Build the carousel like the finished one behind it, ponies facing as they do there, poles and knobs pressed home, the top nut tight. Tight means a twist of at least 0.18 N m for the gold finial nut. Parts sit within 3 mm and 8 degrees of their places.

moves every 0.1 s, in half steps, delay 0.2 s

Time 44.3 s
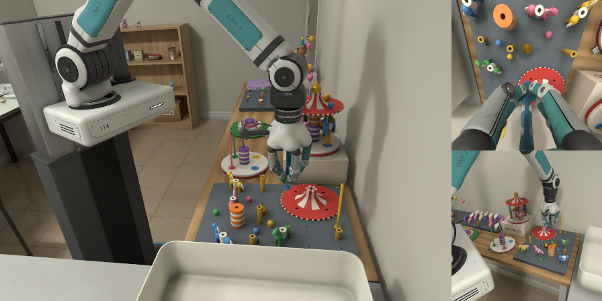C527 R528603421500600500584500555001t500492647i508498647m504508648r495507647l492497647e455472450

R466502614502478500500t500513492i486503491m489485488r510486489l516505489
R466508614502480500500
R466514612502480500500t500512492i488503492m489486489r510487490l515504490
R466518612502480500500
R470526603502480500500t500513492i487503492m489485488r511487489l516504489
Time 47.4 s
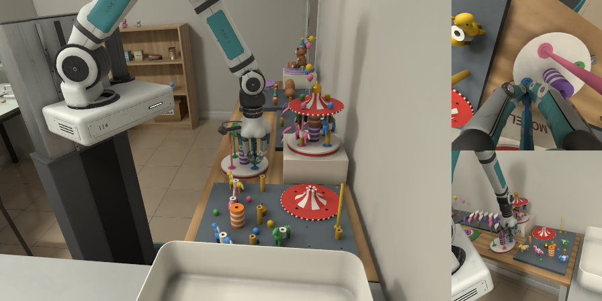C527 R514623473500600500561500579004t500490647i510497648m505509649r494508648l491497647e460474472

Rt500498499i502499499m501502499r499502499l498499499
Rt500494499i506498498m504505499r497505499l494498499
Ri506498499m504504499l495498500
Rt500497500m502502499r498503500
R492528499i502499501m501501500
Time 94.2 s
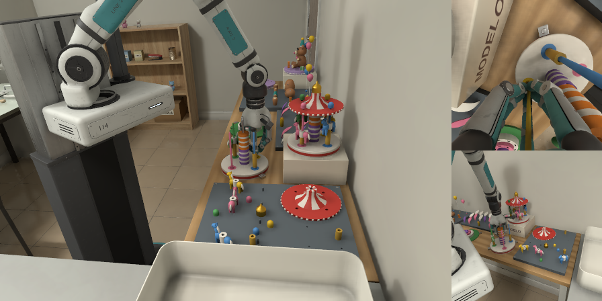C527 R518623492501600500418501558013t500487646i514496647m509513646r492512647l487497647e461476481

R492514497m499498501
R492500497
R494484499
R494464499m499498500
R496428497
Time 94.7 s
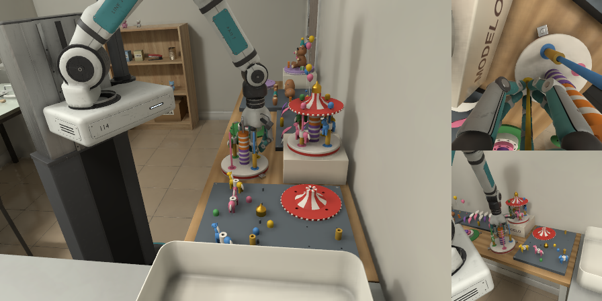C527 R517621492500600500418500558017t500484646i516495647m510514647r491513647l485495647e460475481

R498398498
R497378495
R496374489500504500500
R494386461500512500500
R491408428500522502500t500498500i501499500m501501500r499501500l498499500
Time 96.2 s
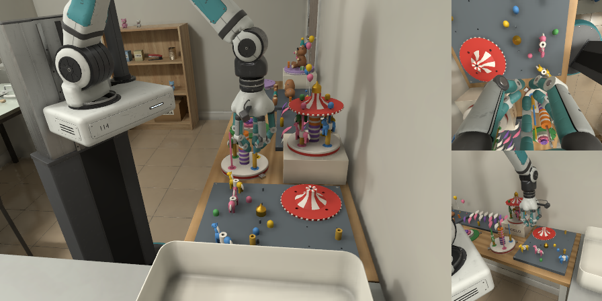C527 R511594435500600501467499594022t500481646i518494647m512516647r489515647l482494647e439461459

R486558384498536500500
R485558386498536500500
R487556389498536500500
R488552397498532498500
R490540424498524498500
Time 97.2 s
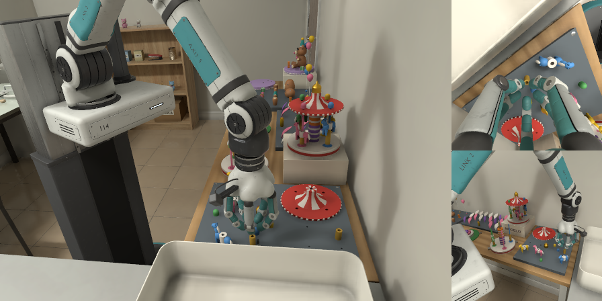C527 R506616389500600500516500599022t500481646i518494647m512516647r489515647l482494647e451478431

hold
hold
R498510500
R498524502
R498534502
R498534500t500501500i497501500m499498500r501499500l502500500
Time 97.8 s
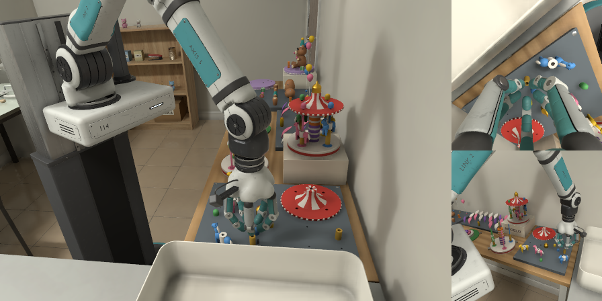C527 R505619389500600500516500599022t500481646i518494647m512516647r489515647l482494647e452480431

R498528500t500505500i494502500m497496500r503496500l505501500
R498518500
R498508500t500505500i494502499m497496500r503496500l505502500
R498502500t500505500i494502499m497495500r503496500l505502500
Rt500505500i494502500m497495500r503496500l505502500
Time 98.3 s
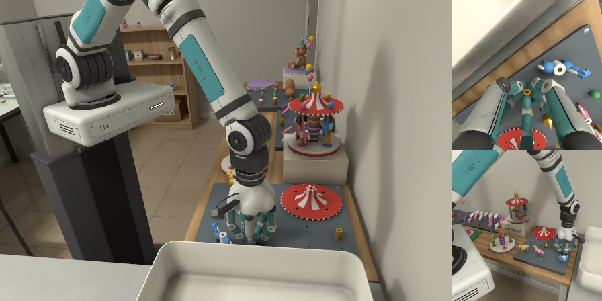C527 R506625389500600500516500599014t500486646i513496647m509512647r491512647l486495647e454483429

Rt500501500i498500499m499498499r501498499l502501499
R498496502t500503498i493502496m496495496r504494496l506502496
R498484502t500507495i489503492m493491492r507490492l511503492
R497462504500502500500t500509494i487504491m492489492r508489492l513504492
R494436525500504500500m493490493
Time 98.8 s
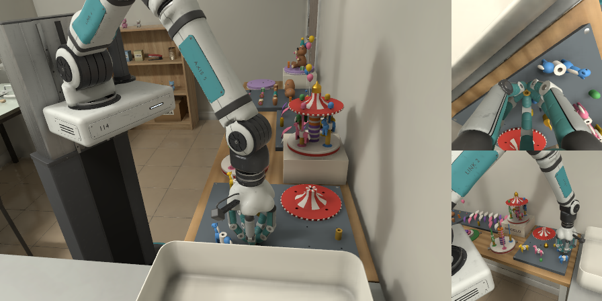C527 R506624389500600500516500599010t500487647i511496647m507510647r492511647l488496647e454483429

R492416553500506498500
R487412581500508500500i488504493r507490493
R485418597502512500500
R486426605502512500500
R485430609502512500500
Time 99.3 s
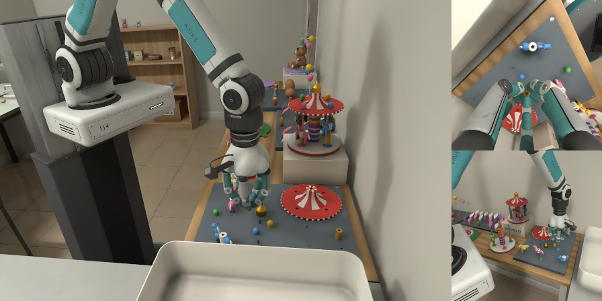C527 R504604405500600499523501597009t500488646i511496646m507510646r493510646l488496646e444468443

R485438613502514500500
R484448619502514500500
R483462623502514500500
R482474627502514500500
R482490629502516500500
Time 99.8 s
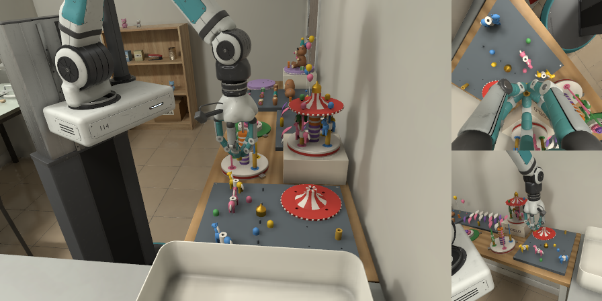C527 R500590436500600499534501594009t500488646i511496646m507510646r493510646l488496646e430457460

R482504629502516500500
R485512623502514500500
R486512613502512500500
R489510585502510500500
R491508555502508500500
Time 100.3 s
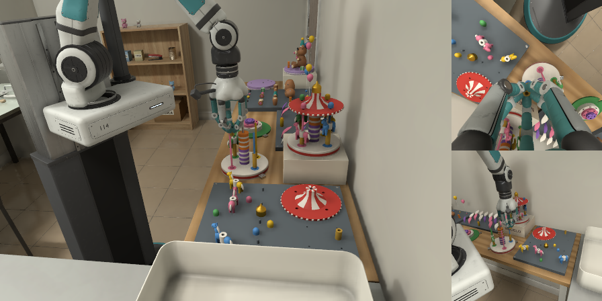C527 R496590468500600499546501589009t500488646i511496646m507510646r493510646l488496646e425454470

R494504525
hold
hold
hold
R498504500502500498500
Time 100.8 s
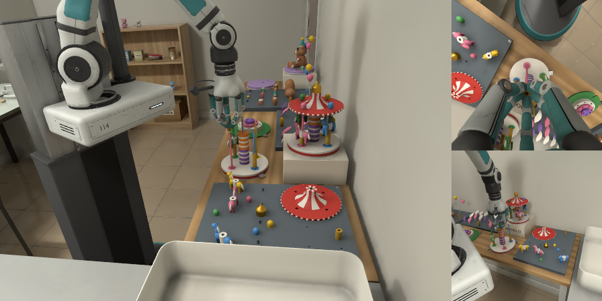C527 R495591476500600500549501587009t500488646i511496646m507510646r493510646l488496646e425454472

R498510500m494490494r506489493l512505493
R498512500
R498512498
R498512498
R498510500
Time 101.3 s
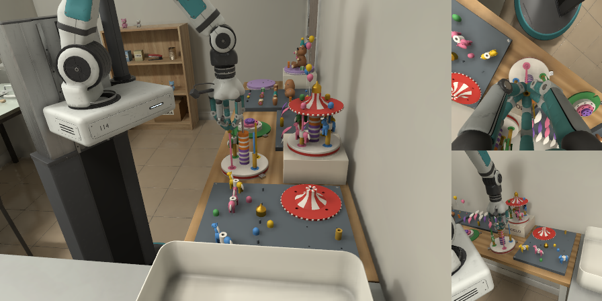C527 R495594476500600500549499587009t500488646i511496646m507510646r492510646l488496646e427455472

R498504500
R498500500500498498500
hold
hold
R498512500t500507496i489504493m495491494r505490493l511505493
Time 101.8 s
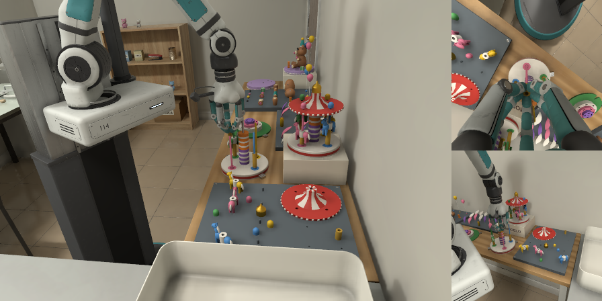C527 R495595476501600501549499587009t500488646i511496646m507510646r492510646l488496646e428455472

R498528500504500499500t500506497i491504495m496492495r505491495l509504495
R496542497515500492500t500505497i492503495m496493496r504492495
R495548495524500488500i493503496m497494496r504493496l508503495
R495546495526500486500l507503496
R497538495524500486500t500505498i493503496m497495497r503494496
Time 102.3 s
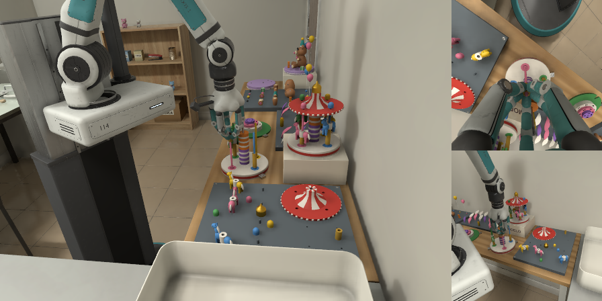C527 R495603476505599510548488587009t500487646i511496646m508510647r492510647l488496647e434457470

R495534495522500487500t500504498
R496534497520500487500i494502497l506503497
R496536497520500487500
R496536497522500487500
R496540497520500489500
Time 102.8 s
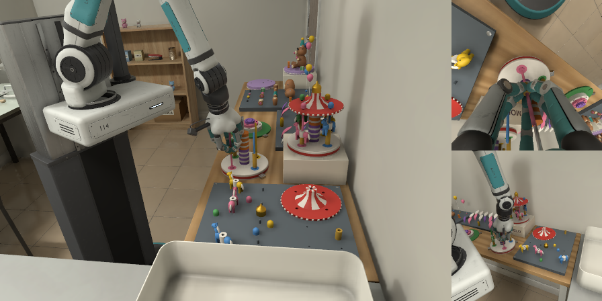C527 R495614475517594530546466582010t500488646i511497647m508511647r492511647l488496646e443462464

R498546498518500489500t500502499i495502497m497495497r503494497l505502497
R498540500511500492500t500501500i498501499m499498499r502497499l502501499
R498526500t500499500i501500500m500500499r500500499l500499500
R498512502m500500499r500500499l499500500
Rt500499500i501499500m500500499r500500499
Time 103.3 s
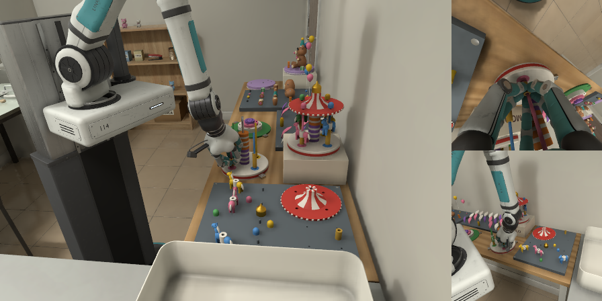C527 R495624475523588541543453577012t500487646i512497647m509512648r491512648l487496647e454470456

Rt500499500i501499500m500501500r499500500l499500500
R498500500t500497500i502499500m501502500r499501500l498499500
Rt500496500i503499500m502503500r498503500l496499500
Rt500496500
R498496500t500498500i504499500r499501500l497499500
R498484500
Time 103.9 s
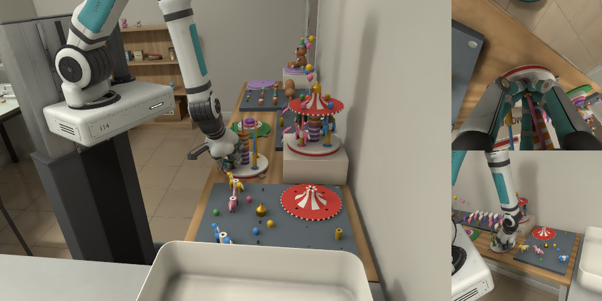C527 R495625475523588541543453577019t500483646i515496647m510514647r489514647l485495647e454471456

R498466500t500500501i502499500
R498432500m500499500
R498402500
R498380498
R501374494
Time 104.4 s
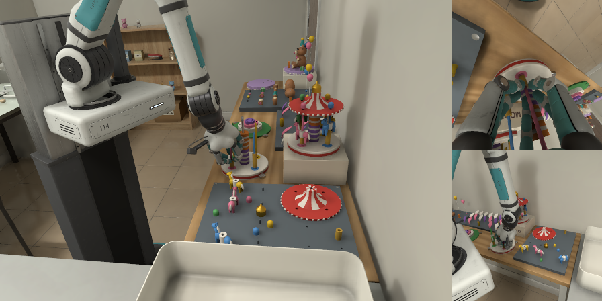C527 R495614475524588541543453577021t500482647i518494647m511515647r489515647l482494647e442462460

R519392469497500504500t500499500
R544418438493500505500m500500499r500500499
R564450413489498508500i501500500m500501499r500501499l499500500
R572476400484500510500t500499500
R575494394484500510500r500501500
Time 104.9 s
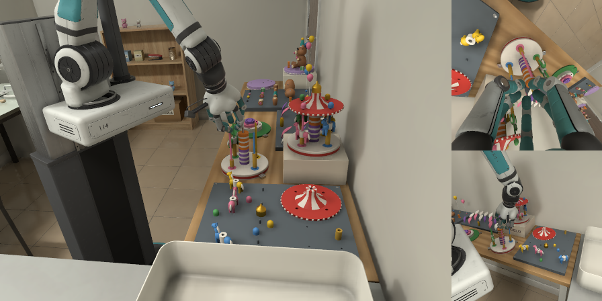C527 R501587466522590538544457579021t500481647i518494647m511515647r489515647l482494647e425455462

R573500394485500508500
R573508394485500508500
R572518398485500508500
R570530400485500506500
R570538404485500506500
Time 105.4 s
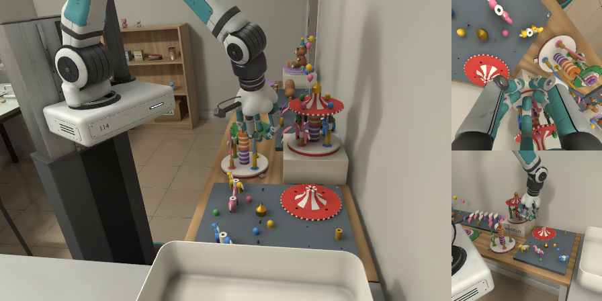C527 R521587438513596525547472584023t500481647i518494647m511516646r489516646l482494647e443464452

R567548405485500506500
R565556409485500506500
R564562411485500506500
R562564411485500506500
R560564414485500506500
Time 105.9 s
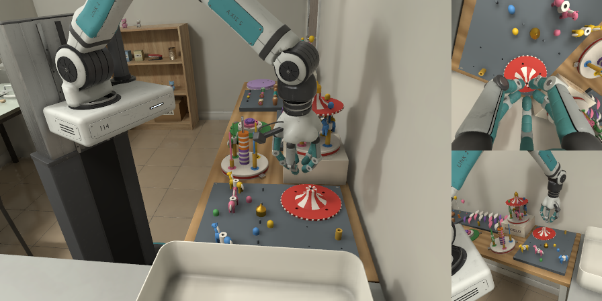C527 R538598414507599514548485586023t500481647i518494647m511516646r489516646l482494647e458478443

R557562422487500504500
R543548442490500502500
R528530462494500501500
R513512482496500499500
R503504494
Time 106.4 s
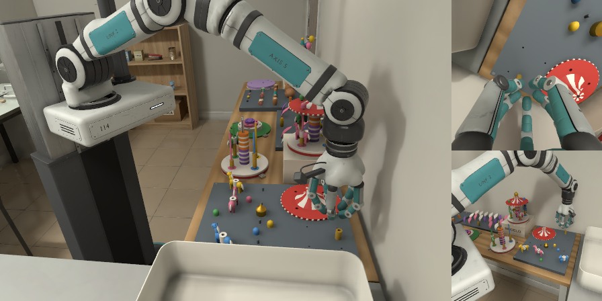C527 R554615391500600502549498587023t500481647i518494647m511516646r489516646l482494647e473507432

hold
hold
R498510500
R498522500498500500500
R496530499
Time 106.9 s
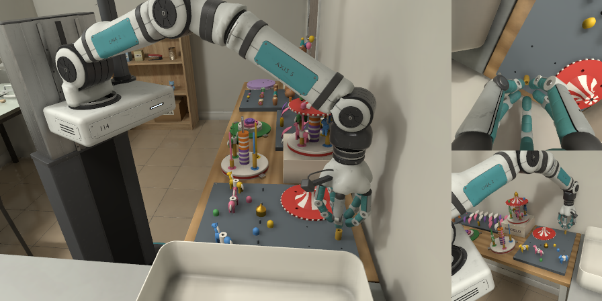C527 R555617390500600501549499587023t500481647i518494647m511516646r489516646l482494647e474509432

R496532501t500502500i498500500m500499500r501499500l502500500
R496526501t500505500i495501500m498497500r503496500l505501500
R498518502t500505500
R498508500t500505500i495502500m497497500r503496500l505502500
Rt500505500i495502500m497496500r503496500l505502500
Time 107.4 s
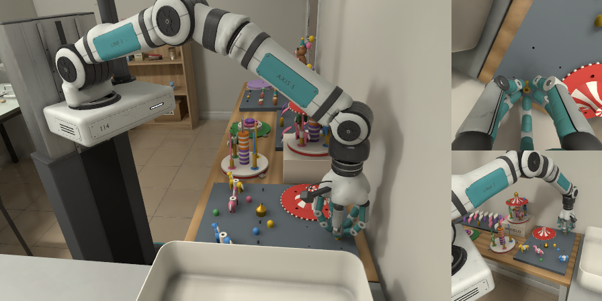C527 R555624390500600500549500587019t500483647i516495647m511514646r490514647l484495647e475513432

Rt500505500i495502500r503496500l505502500
Rt500501499i494502499m497496500r500499499l506502499
R496496501t500503498i496501497m498497498r502496497l504501497
R496482501t500506496i491503494m496494495r505492494l508502494
R495464505t500510495i488504492m493490493r508489493l512504492
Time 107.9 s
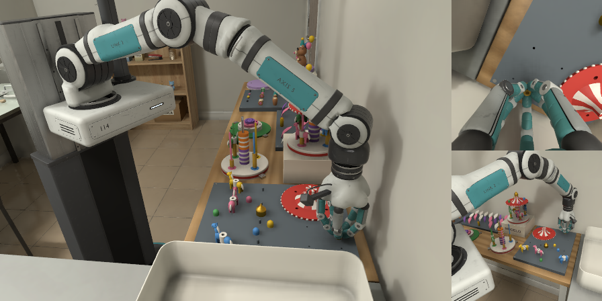C527 R555625390500600500549500587012t500487647i512496648m508512648r492512647l488496648e475513432

R487440528i487504492m493490493r508489493l513504492
R477424557l512504493
R469416580
R464416588
R464418591
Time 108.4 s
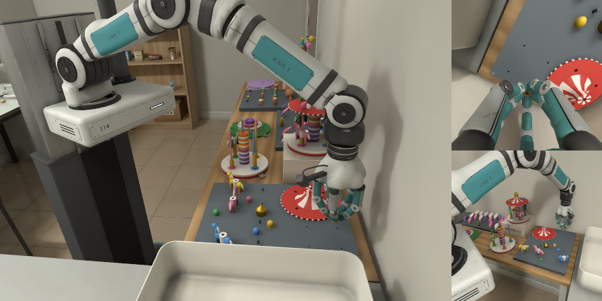C527 R552612398501600500549500587009t500488647i511496647m507511646r493511646l489497646e470496438

R462418591
R461422593
R461428597
R460438603
R459448609
